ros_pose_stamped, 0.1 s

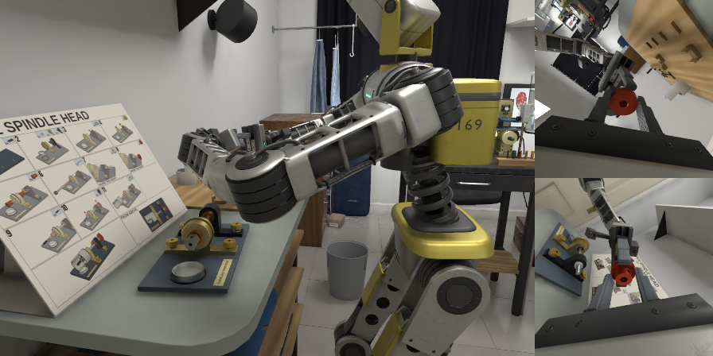R 432 -102 1046, 39 92 12, 15 -19 97, 39. L 437 -78 1048, -14 -98 -16, 88 -4 -47, 43. Base. Camera 216 874 1229, 13 -96 -26, -99 -13 -2
right_pose: {position: {x: 0.4317, y: -0.1023, z: 1.0464}, orientation: {x: 0.201, y: 0.633, z: 0.745, w: 0.068}}
right_gripper: {position: 0.0386}
left_pose: {position: {x: 0.4371, y: -0.0784, z: 1.0485}, orientation: {x: 0.434, y: 0.626, z: -0.578, w: 0.292}}
left_gripper: {position: 0.0429}
base: {forward: 0.0000, left: 0.0000, turn_left: 0.000}

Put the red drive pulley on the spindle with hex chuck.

right_pose: {position: {x: 0.4292, y: -0.1091, z: 1.0494}, orientation: {x: 0.201, y: 0.633, z: 0.745, w: 0.068}}
left_pose: {position: {x: 0.4372, y: -0.0785, z: 1.0489}, orientation: {x: 0.434, y: 0.626, z: -0.578, w: 0.292}}
left_gripper: {position: 0.0329}
base: {forward: 0.0000, left: -0.0001, turn_left: 0.000}
